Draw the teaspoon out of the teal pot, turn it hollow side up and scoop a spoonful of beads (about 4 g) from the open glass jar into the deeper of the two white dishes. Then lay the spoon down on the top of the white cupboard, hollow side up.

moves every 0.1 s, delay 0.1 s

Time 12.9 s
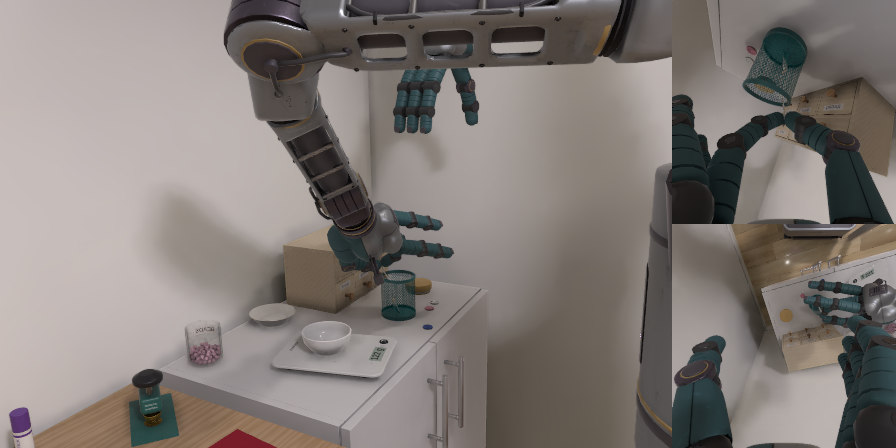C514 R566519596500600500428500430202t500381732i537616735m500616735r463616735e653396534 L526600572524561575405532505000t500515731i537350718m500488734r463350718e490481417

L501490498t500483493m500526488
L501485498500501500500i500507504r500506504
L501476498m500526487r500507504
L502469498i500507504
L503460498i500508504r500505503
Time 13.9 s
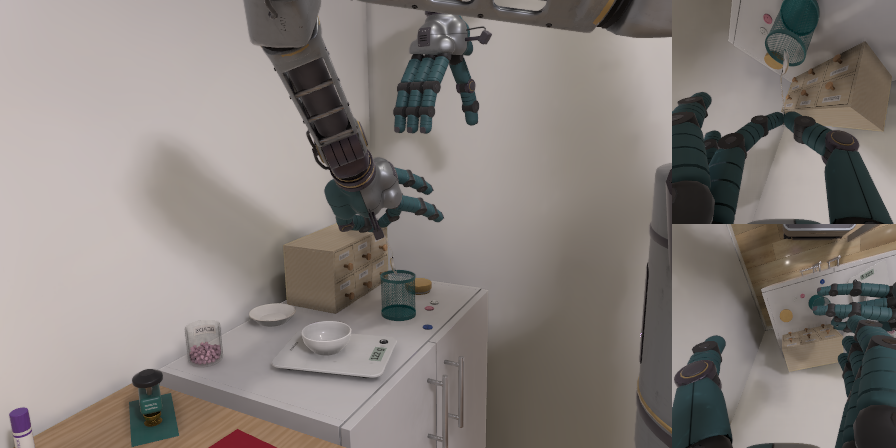C514 R566520596500600500428500430202t500381732i537616735m500616735r463616735e653396534 L525576569523560577406533502000t500514731i537370730m500489734r463368729e492459411

L476496475508488494500
L472501472509486493500
L469506470509484493500i500501500r500502501
L468506469509483494500
L469506470509483494500e492521474
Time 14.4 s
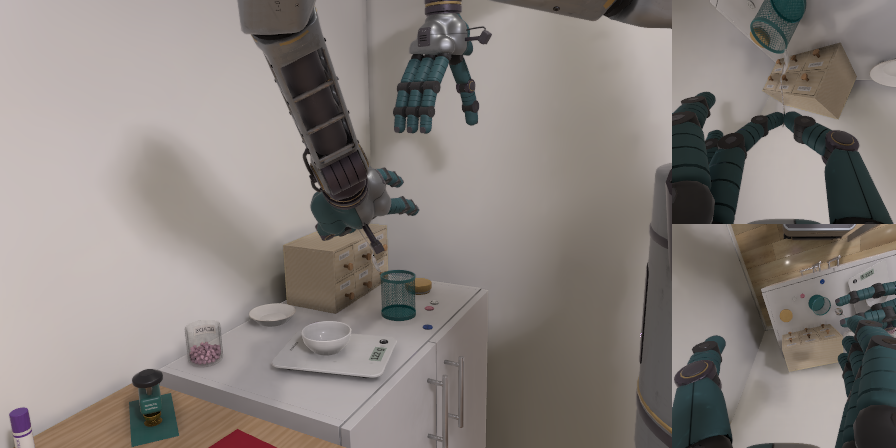C514 R566519596500600500428500430202t500381732i537616735m500616735r463616735e653396534 L512572557509548587411543486000t500514731i537376732m500489734r463372731e492453401

L468506471509484494500e492525474
L468506471509484494500e492529473
L469505471509483494500e493530473
L469505471509483494500
L469506472509483494500
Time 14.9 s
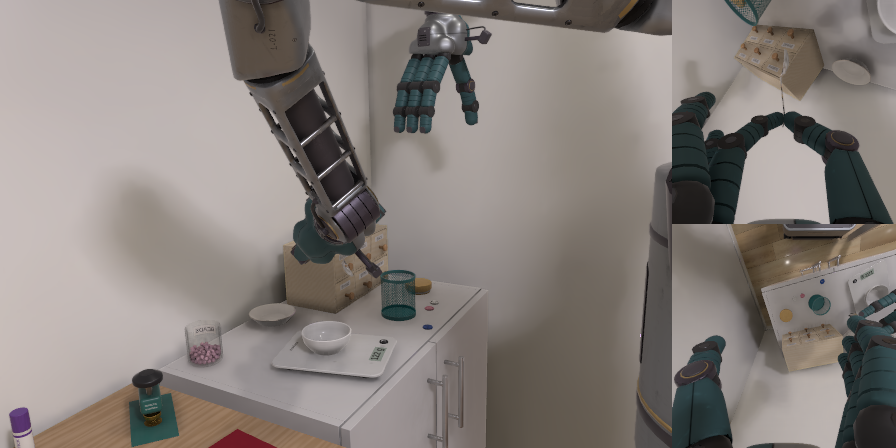C514 R566519596500600500428500430202t500381732i537616735m500616735r463616735e653396534 L493575541484533593425557467000t500514731i537376732m500489734r463373732e489463387

L469506472509483494500
L470506472509483494500
L469506472509482494500e499539479
L469507473509482494500
L469509474509483494500
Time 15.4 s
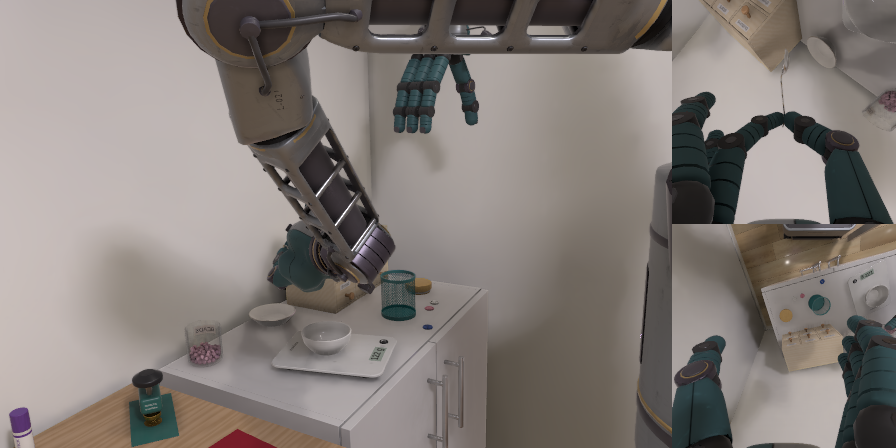C514 R566519596500600500428500430202t500381732i537616735m500616735r463616735e653396534 L476578526459522589444571456000t500514731i537376732m500489734r463373732e488477375

L469510474510483494500
L469511474509482494500e503541486
L470511474509482495500e504541487
L470511474509482495500e505539490
L469510474509483495500e507539492
